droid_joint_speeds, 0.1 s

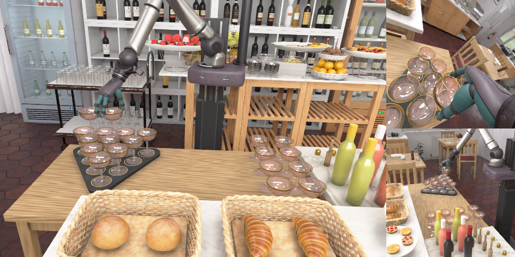R joints 60 46 17 102 -50 -3 27, 471 -364 225, 1 0 -100, 88 -48 1, 96, tips 15 -12 123, 23 101 126, 7 106 125, -10 40 66, -22 40 58. Torso joints 816. Base. Camera 1530 151 639, -91 -14 -39, -17 98 4

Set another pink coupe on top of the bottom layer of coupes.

[0.01, -0.27, 0.12, 0.21, 0.06, 0.09, 0.03, 0.00, 0.000, 0.000, 0.000, 0.000, 0.000, 0.000, 0.000, 0.000, 0.000, 0.000, 0.000, 0.000, 0.008, -0.010, 0.006, 0.000, 0.000, 0.000, 0.00]
